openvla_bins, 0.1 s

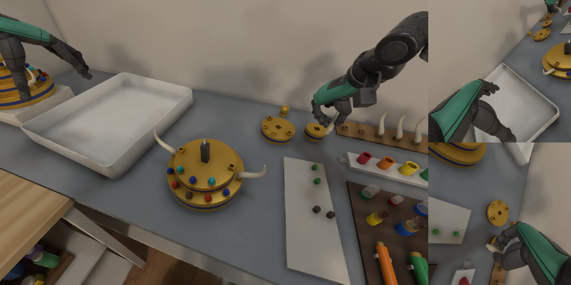R 310 -55 460, 49 60 63, -64 -25 73, 6, tips 15 36 124, 24 57 126, 7 56 125, -10 43 56, -22 42 51. L -328 -124 368, -1 70 72, -57 58 -58, 96, tips 15 12 123, 21 -106 124, 4 -106 125, -13 -107 122, -28 -104 102. Base. Head -3 31. Camera 405, 1 -70 -72

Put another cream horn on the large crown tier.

113 131 122 129 137 137 0 128 128 128 128 128 128 128 128 128 128 128 128 128 128 128 128 128 128 128 128 128 255 128 128 128 128 128 128 128 128 128 128 128 128 128 128 128 128 128 128 128 128
